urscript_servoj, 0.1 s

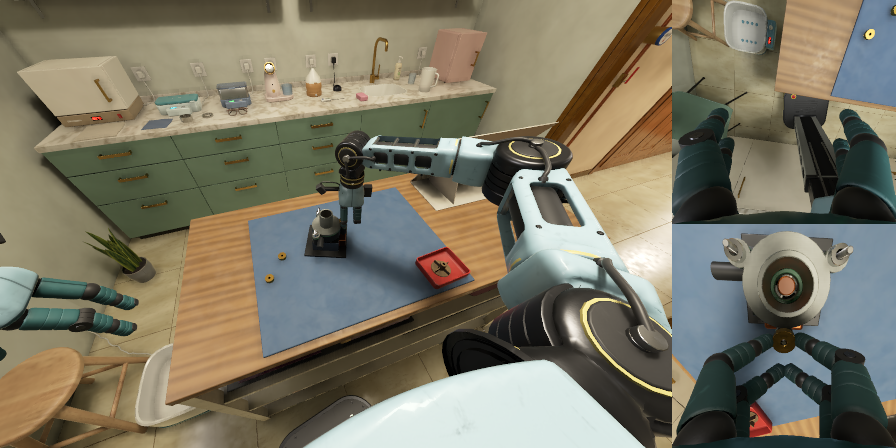R joints 94 55 -102 91 -88 81 -116, 513 -293 114, 0 0 -100, 88 -48 0, 18, tips 18 -17 130, 19 17 131, -19 6 127, -19 -5 127. L joints 130 63 -104 126 -62 97 -27, 352 213 296, 0 0 -100, 0 -100 0, 112, tips 19 66 131, 19 -66 131, -19 -66 131, -19 66 131. Torso joints 745. Base. Head -28 47. Camera 124 -38 585, 60 -33 -73, -47 -88 0
servoj([1.6457, 0.9641, -1.7816, 1.5965, -1.5359, 1.4193, -2.0172]) # right
rq_move(214) # right
set_thumb([0.018, -0.017, 0.130]) # right
set_index([0.019, 0.017, 0.131]) # right
set_middle([-0.019, 0.006, 0.127]) # right
set_ring([-0.019, -0.005, 0.127]) # right
servoj([2.2757, 1.0973, -1.8172, 2.1966, -1.0906, 1.7004, -0.4789]) # left
rq_move(0) # left
set_thumb([0.019, 0.066, 0.131]) # left
set_index([0.019, -0.066, 0.131]) # left
set_middle([-0.019, -0.066, 0.131]) # left
set_ring([-0.019, 0.066, 0.131]) # left
set_torso([0.745])
set_base([0.000, 0.000, 0.0000])
set_head([-0.4941, 0.8121])

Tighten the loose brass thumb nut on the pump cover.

servoj([1.6681, 0.9746, -1.8084, 1.6417, -1.5292, 1.4065, -1.4432]) # right
rq_move(247) # right
set_thumb([0.018, -0.006, 0.126]) # right
set_index([0.019, -0.002, 0.123]) # right
set_middle([-0.019, -0.001, 0.123]) # right
set_ring([-0.019, 0.001, 0.123]) # right
servoj([2.2758, 1.0979, -1.8173, 2.1979, -1.0911, 1.7000, -0.4782]) # left
set_base([0.000, 0.000, -0.0002])
set_head([-0.4914, 0.8123])
